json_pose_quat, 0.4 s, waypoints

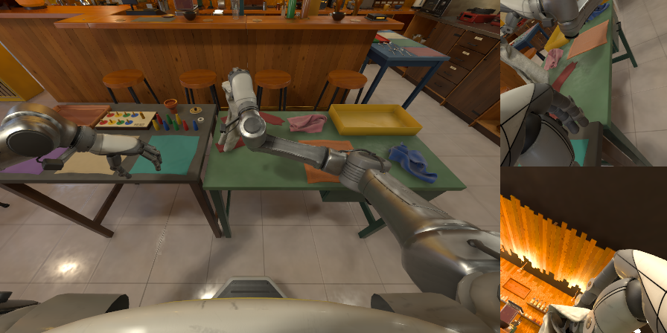R 742 61 1156, 94 23 -26, 25 6 97, 0, tips 17 40 135, 24 55 136, 6 55 137, -12 52 132. L 461 343 1000, 0 0 -100, -50 87 0, 69, tips 12 -8 134, 25 -94 135, 7 -93 135, -11 -94 131. Base. Head 0 50. Camera 132 2 1415, 64 0 -77, 0 -100 0
{"right": {"position": [0.742, 0.061, 1.156], "rotation": [0.375, 0.489, 0.624, 0.481], "gripper": 0.000, "thumb": [0.017, 0.040, 0.135], "index": [0.024, 0.055, 0.136], "middle": [0.006, 0.055, 0.137], "ring": [-0.012, 0.052, 0.132]}, "left": {"position": [0.461, 0.343, 1.000], "rotation": [0.002, -0.256, 0.967, 0.000], "gripper": 0.069, "thumb": [0.012, -0.008, 0.134], "index": [0.025, -0.094, 0.135], "middle": [0.007, -0.093, 0.135], "ring": [-0.011, -0.094, 0.131]}, "base": [0.000, 0.000, 0.000], "head": [-0.002, 0.871]}

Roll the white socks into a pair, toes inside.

{"right": {"position": [0.741, 0.038, 1.127], "rotation": [0.374, 0.489, 0.624, 0.480], "thumb": [0.019, 0.065, 0.125], "index": [0.022, 0.041, 0.130], "middle": [0.006, 0.046, 0.132]}, "left": {"thumb": [0.011, -0.008, 0.134], "ring": [-0.011, -0.095, 0.131]}}
